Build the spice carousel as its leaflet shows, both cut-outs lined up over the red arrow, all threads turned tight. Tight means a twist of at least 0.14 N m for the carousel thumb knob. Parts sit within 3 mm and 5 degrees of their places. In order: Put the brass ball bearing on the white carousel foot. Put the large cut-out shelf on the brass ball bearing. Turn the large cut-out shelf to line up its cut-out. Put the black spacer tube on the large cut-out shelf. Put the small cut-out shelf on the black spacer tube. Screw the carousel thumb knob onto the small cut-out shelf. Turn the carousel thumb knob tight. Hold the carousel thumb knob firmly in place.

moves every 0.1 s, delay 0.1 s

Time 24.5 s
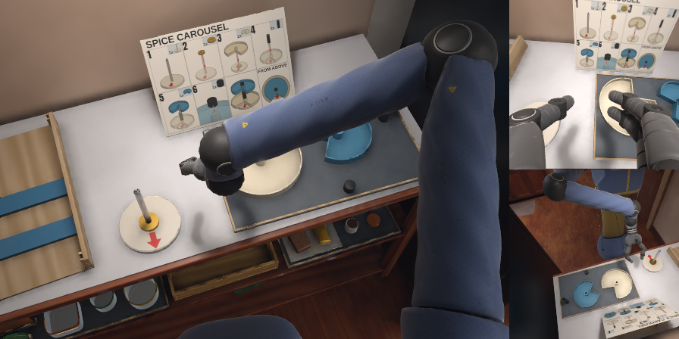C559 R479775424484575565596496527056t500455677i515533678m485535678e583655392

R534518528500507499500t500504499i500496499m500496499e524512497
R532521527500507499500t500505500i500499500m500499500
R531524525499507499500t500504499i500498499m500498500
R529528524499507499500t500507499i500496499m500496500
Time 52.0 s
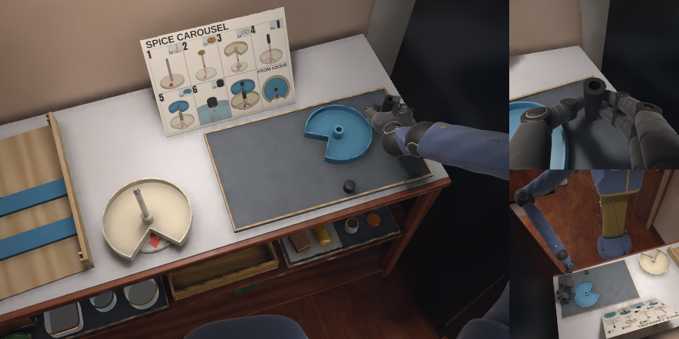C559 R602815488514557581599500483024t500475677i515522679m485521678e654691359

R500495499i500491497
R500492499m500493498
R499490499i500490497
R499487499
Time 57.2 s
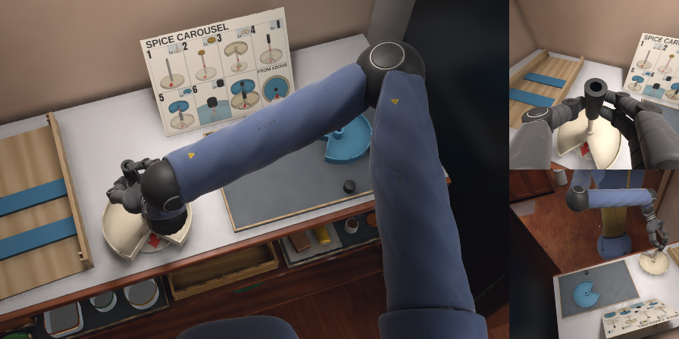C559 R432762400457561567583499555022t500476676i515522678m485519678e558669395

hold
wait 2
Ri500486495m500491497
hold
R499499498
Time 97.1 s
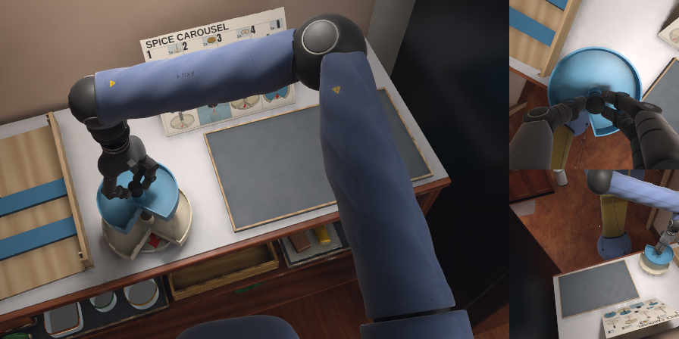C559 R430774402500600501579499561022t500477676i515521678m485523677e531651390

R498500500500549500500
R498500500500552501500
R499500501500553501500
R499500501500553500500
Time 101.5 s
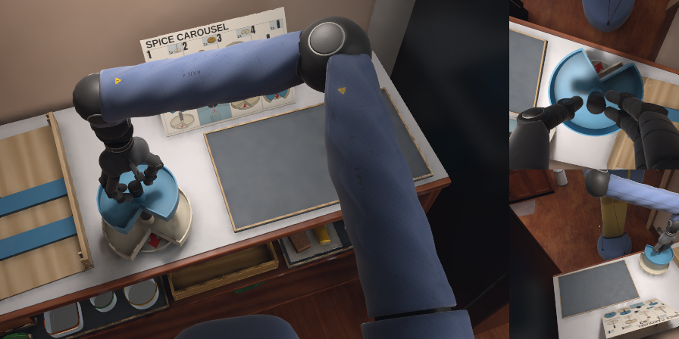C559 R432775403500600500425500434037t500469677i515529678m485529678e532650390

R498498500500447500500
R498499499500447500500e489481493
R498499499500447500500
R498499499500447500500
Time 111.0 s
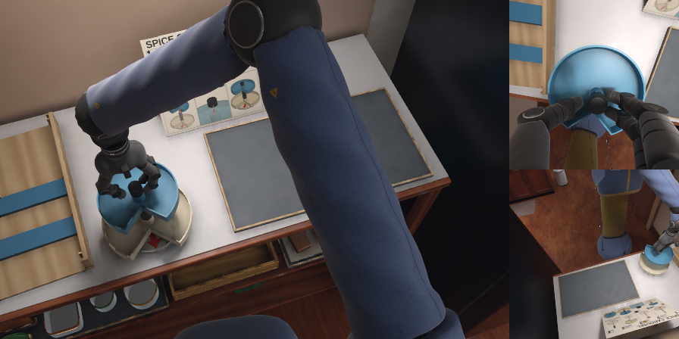C559 R430775402500600500585500553037t500470677i515529678m485529679e508614368

R501499498500461500500
R501499498500483501500
R500499499
hold
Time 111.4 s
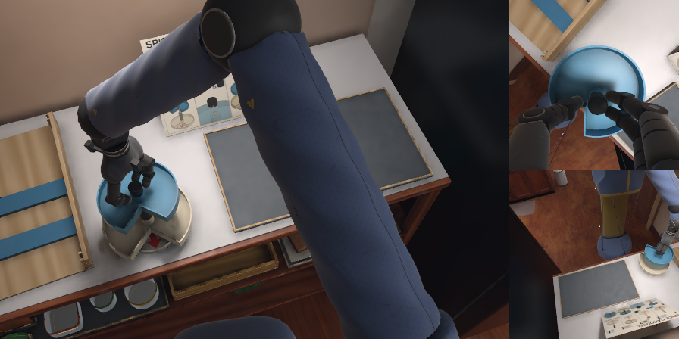C559 R430775401500600500544500590037t500470677i515529678m485529679e502609363

hold
hold
Rt500506500i500495500m500493500
hold
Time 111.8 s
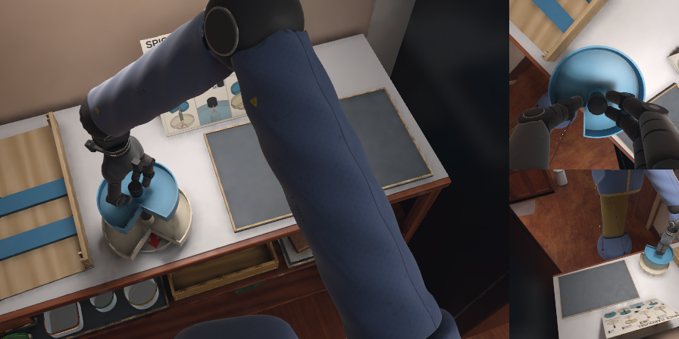C559 R430775401500600500544500590035t500471677i515528678m485528679e503609363

Rt500506500i500495500m500498499
Rt500506500i500500499
Rt500506500
Rt500501500i500498500m500498500
Rt500503498i500494499m500494499
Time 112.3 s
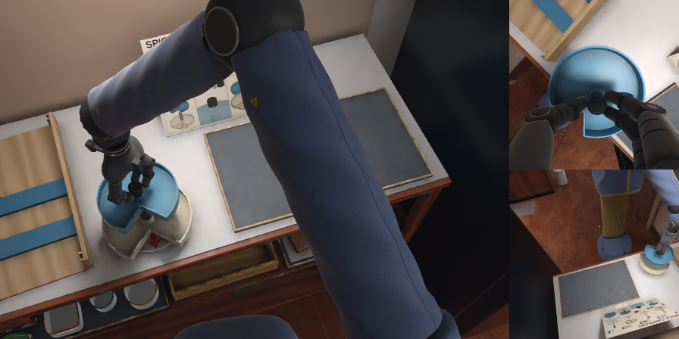C559 R430775401500600500545500590026t500478677i515527678m485527679e503609363

Rt500507497i500490498m500490498
Rt500511495i500488496m500489496
Ri500489497
R499499498500505500500t500511496m500490497
R499498499500517500500e510512513
R499498499500531500500
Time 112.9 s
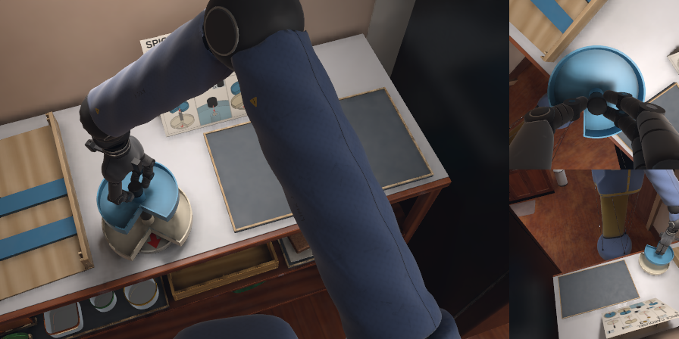C559 R430775401500600500549500587023t500479676i515525678m485525678e505611365

R499498500500544500500
R498498500500552500500
R499498501500555500500
R499498501500555500500e516523518
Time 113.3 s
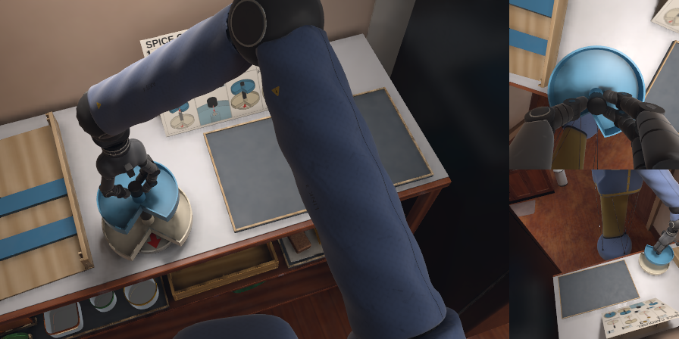C559 R430775402500600500588500548023t500479676i515525678m485525678e511616371

R499498501500556499500
R500497501500556499500
R500497500500556500500
R501498500500555500500e515523514
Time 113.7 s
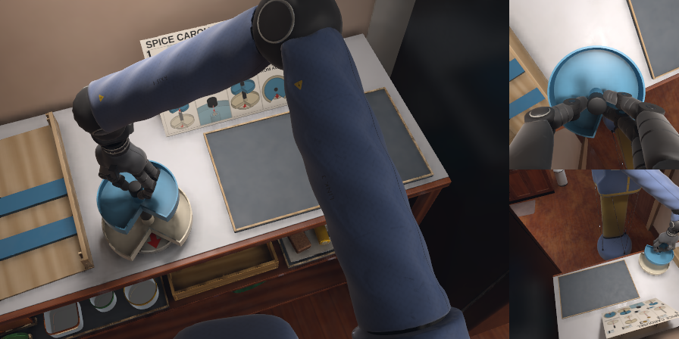C559 R430775403500600500595500470023t500479676i515524678m485525678e518625378

R501497500500555500500
R501497500500554500500
R501498499500553500500
R502497499500553500500e510523510
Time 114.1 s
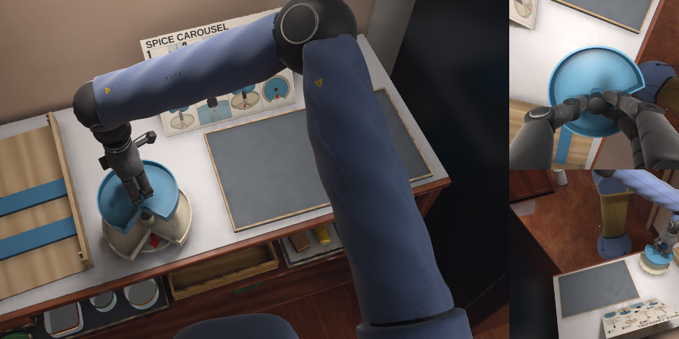C559 R430775403500600500545501411023t500479677i515524678m485525678e525635384

R502497499500553499500
R501497498500553499500
R501497498500552500500e509523508
R501497497500551500500
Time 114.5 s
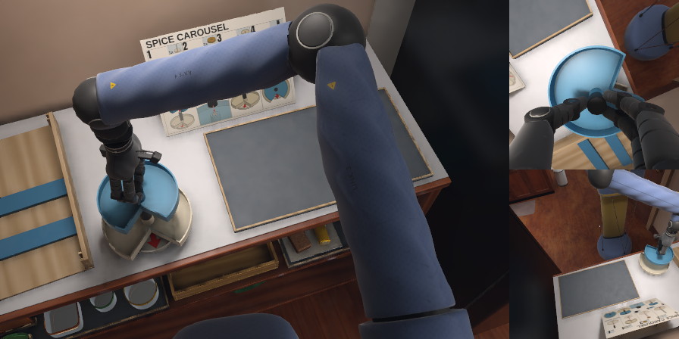C559 R431775403500600501461501408023t500479677i515524678m485525678e531647389

R501497497500551500500e507521506
R500497497500551500500
R500497497499551500500e504518504
R499497497499551500500
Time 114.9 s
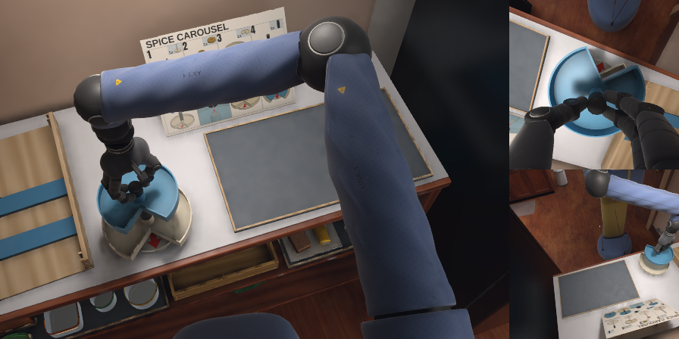C559 R432775402500600501414500450023t500479677i515524678m485525678e534653391

R499497497500551500500
R499497497500550500500
R498497497500550500500e500516502
R498497497500551500500
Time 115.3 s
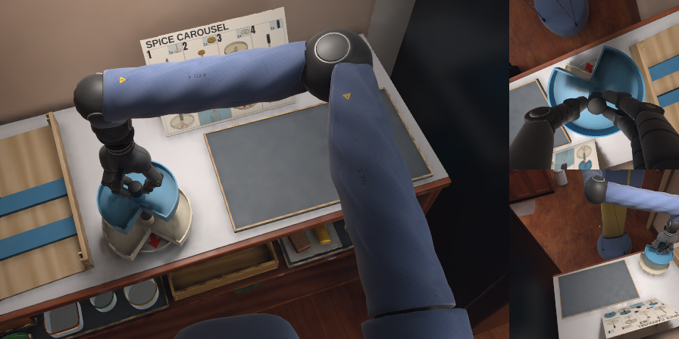C559 R432776402500600500405500530023t500479677i515524678m485525678e536662393

R497497497500551500500
R497497498500550500500
R498497499500534500500
R498497499500514500500e498503500
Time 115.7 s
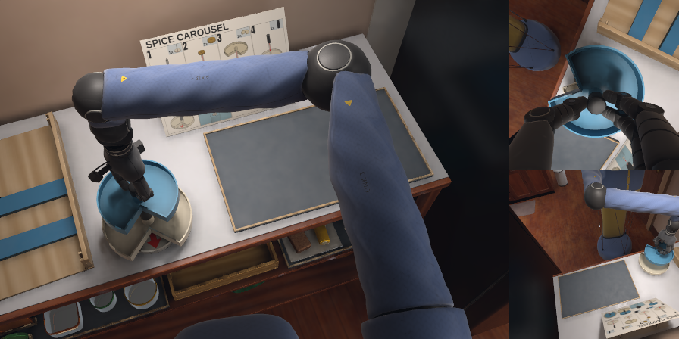C559 R431776401500600500442500581023t500478677i515524678m485524678e536668393

hold
hold
R499497498500498500500t500511496i500493497m500493498e498493499
R499497498500495500500t500504498i500497499m500497499e497485498
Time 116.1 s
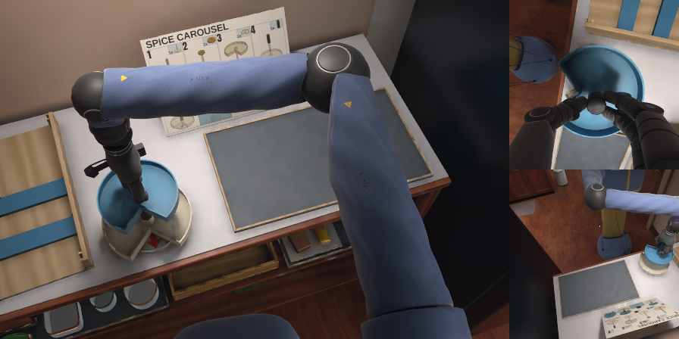C559 R431776401500600500452500588023t500478677i515524678m485524678e536668393

R500497498500487500500t500499500i500501500m500501500e497485498
R500497499500476500500t500498500i500502500m500502500
R501497499500464500500t500497500i500503500m500503500
R501499500500454500500t500496500i500503500m500504500
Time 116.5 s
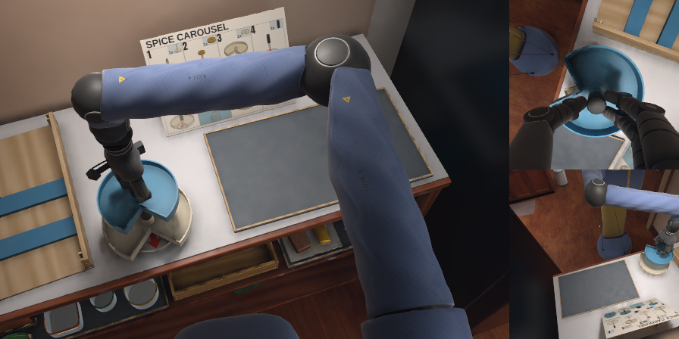C559 R431775401500600500432500573027t500476677i515526678m485526678e535662392

R501499501501450500500t500494500i500503500m500505500
R500499501501449500500
R500499500500449500500m500500499e496484497
R499499500500449500500m500498500
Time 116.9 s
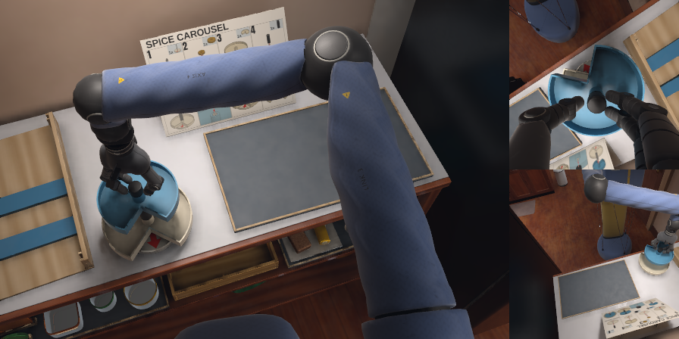C559 R432775402500600501402500519037t500471677i515529679m485531678e535657392

R499499501500450500500e492481495
R499500500500450500500m500499500
R498498501500449500500
R498499500501449500500e489481493
